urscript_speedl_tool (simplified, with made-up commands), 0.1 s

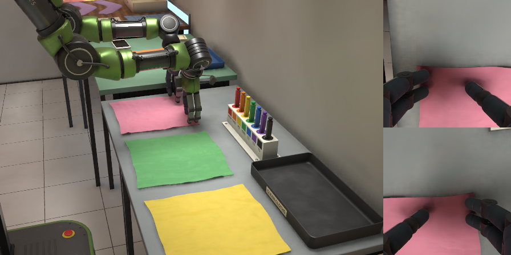R -6 612 1283, 0 100 0, 29 0 -96, 45, tips 0 -32 146, 12 30 146, -12 31 147. L -59 612 1443, 0 100 0, 29 0 -96, 45, tips 0 32 146, 12 -31 147, -12 -31 147. Base. Camera 634, 0 46 89, 100 0 0

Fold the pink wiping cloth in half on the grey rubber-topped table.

right: speedl(in_tool([0.000, 0.001, 0.011, 0.00, 0.00, 0.00]), a=5)
right: rq_move(163)
right: set_thumb([0.000, 0.000, 0.000])
right: set_index([0.000, 0.000, 0.000])
right: set_middle([0.000, 0.000, 0.000])
left: speedl(in_tool([0.000, -0.001, 0.007, 0.00, 0.00, 0.00]), a=5)
left: rq_move(164)
left: set_thumb([0.000, 0.000, 0.000])
left: set_index([0.000, 0.000, 0.000])
left: set_middle([0.000, 0.000, 0.000])
set_base([0.000, 0.000, 0.00])
